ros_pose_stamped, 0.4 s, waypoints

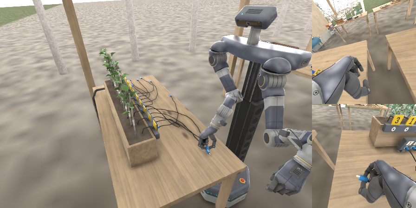R 444 215 92, 10 47 -88, 87 -48 -16, 2, tips 18 33 106, 19 58 107, 6 43 66, -10 40 59, -22 41 54. L 425 541 222, 10 -28 -96, -94 -34 0, 15, tips 17 -26 107, 17 -68 107, 6 -44 74, -10 -40 66, -22 -39 60. Base. Camera 948 721 854, -31 -78 -55, -92 39 -5
right_pose: {position: {x: 0.4440, y: 0.2154, z: 0.0924}, orientation: {x: -0.844, y: -0.477, z: -0.163, w: 0.184}}
right_gripper: {position: 0.0025}
right_thumb: {thumb_x: 0.0177, thumb_y: 0.0334, thumb_z: 0.1062}
right_index: {index_x: 0.0188, index_y: 0.0583, index_z: 0.1073}
right_middle: {middle_x: 0.0062, middle_y: 0.0433, middle_z: 0.0662}
right_ring: {ring_x: -0.0101, ring_y: 0.0402, ring_z: 0.0590}
right_little: {little_x: -0.0215, little_y: 0.0406, little_z: 0.0536}
left_pose: {position: {x: 0.4245, y: 0.5406, z: 0.2217}, orientation: {x: 0.810, y: -0.568, z: 0.122, w: 0.085}}
left_gripper: {position: 0.0154}
left_thumb: {thumb_x: 0.0173, thumb_y: -0.0255, thumb_z: 0.1067}
left_index: {index_x: 0.0173, index_y: -0.0683, index_z: 0.1074}
left_middle: {middle_x: 0.0064, middle_y: -0.0436, middle_z: 0.0739}
left_ring: {ring_x: -0.0096, ring_y: -0.0402, ring_z: 0.0656}
left_little: {little_x: -0.0215, little_y: -0.0392, little_z: 0.0595}
base: {forward: 0.0000, left: 0.0000, turn_left: 0.000}

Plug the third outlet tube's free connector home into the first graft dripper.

right_pose: {position: {x: 0.4745, y: 0.1722, z: 0.1454}, orientation: {x: -0.901, y: -0.339, z: -0.167, w: 0.215}}
right_gripper: {position: 0.0000}
right_thumb: {thumb_x: 0.0183, thumb_y: 0.0365, thumb_z: 0.1041}
right_index: {index_x: 0.0199, index_y: 0.0527, index_z: 0.1044}
right_middle: {middle_x: 0.0062, middle_y: 0.0443, middle_z: 0.0633}
right_ring: {ring_x: -0.0102, ring_y: 0.0408, ring_z: 0.0572}
right_little: {little_x: -0.0216, little_y: 0.0417, little_z: 0.0513}
left_pose: {position: {x: 0.4246, y: 0.5406, z: 0.2217}, orientation: {x: 0.810, y: -0.568, z: 0.122, w: 0.085}}
left_gripper: {position: 0.0152}
left_index: {index_x: 0.0173, index_y: -0.0684, index_z: 0.1073}
left_middle: {middle_x: 0.0065, middle_y: -0.0437, middle_z: 0.0738}
left_ring: {ring_x: -0.0096, ring_y: -0.0401, ring_z: 0.0651}
left_little: {little_x: -0.0213, little_y: -0.0388, little_z: 0.0593}
base: {forward: 0.0002, left: 0.0000, turn_left: 0.000}
